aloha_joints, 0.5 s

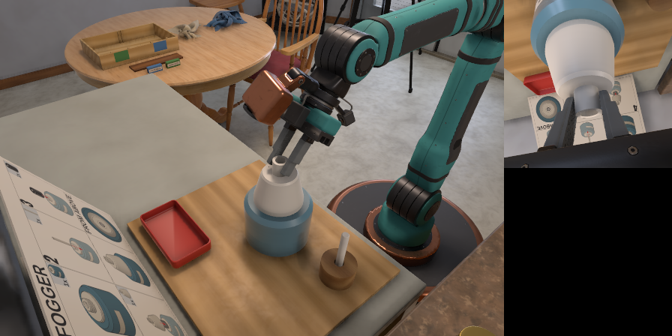R joints 22 -12 104 0 51 0, 624 -223 201, 56 -22 -80, 37 93 0, 29. Camera 1109 20 635, -65 -41 -63, -53 85 -1
[0.376, -0.213, 1.812, -0.001, 0.889, -0.001, 0.26]

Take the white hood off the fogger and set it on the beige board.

[0.376, -0.203, 1.698, -0.002, 0.993, 0.000, 0.00]
